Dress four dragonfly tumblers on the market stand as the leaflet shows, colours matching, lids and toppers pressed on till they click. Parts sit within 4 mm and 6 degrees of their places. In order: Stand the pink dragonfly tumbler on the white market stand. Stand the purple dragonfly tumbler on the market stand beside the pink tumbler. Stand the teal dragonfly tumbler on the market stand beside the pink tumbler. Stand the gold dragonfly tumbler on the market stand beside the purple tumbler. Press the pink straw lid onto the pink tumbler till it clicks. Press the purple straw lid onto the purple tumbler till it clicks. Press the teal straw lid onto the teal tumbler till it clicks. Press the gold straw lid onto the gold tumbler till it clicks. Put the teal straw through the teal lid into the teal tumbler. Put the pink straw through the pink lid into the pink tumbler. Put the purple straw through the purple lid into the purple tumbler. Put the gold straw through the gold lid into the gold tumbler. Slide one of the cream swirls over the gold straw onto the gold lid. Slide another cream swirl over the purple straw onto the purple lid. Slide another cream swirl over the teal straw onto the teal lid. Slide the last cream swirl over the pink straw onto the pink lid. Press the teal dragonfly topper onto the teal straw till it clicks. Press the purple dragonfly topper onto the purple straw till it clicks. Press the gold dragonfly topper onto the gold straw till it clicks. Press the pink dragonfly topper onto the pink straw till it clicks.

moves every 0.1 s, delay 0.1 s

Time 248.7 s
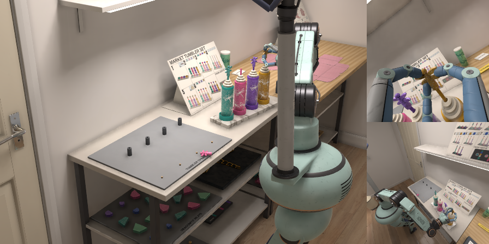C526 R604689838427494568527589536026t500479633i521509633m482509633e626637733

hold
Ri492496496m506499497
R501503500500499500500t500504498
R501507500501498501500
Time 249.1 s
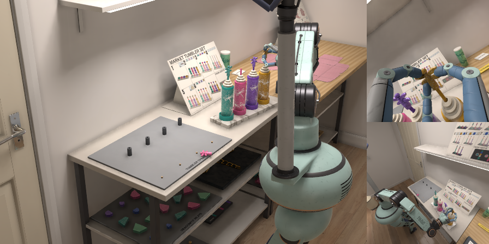C526 R604689838427494568527589536027t500479633i521509633m482509633e626637733

R501510500
R500510500
R500509499500500501500
R500508500
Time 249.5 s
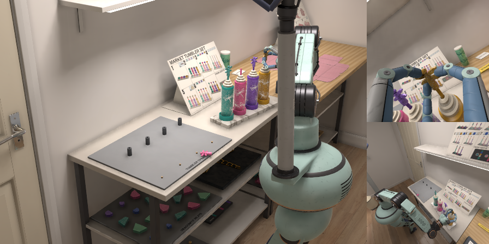C526 R604692838426493567525589538027t500479633i521509633m482509633e627641734

R500506500
hold
hold
hold
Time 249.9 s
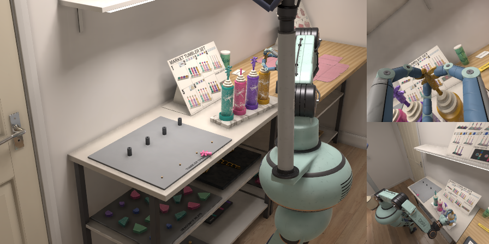C526 R604694838426492567524589538027t500479633i521509633m482509633e627642735

Rt500503498i493496496m505500497
Rt500501499i497498498m502500499
Rt500499500i500501500m499500500
Rt500497500i502502500m498502500
Rt500496500i504503500m496503500
Rt500489501i511508504m487509504
Rt500489502i511510504
Rt500493502i506506502m492506503
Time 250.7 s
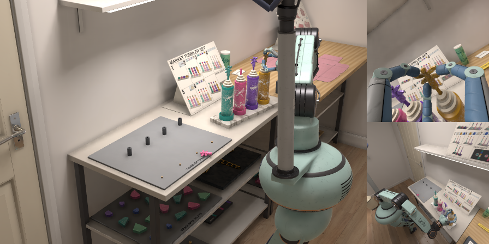C526 R604695838426492567525589538040t500472634i527512635m477512634e627642735

Rt500498501i500502500m498502501
Ri497499499
hold
Rt500500501
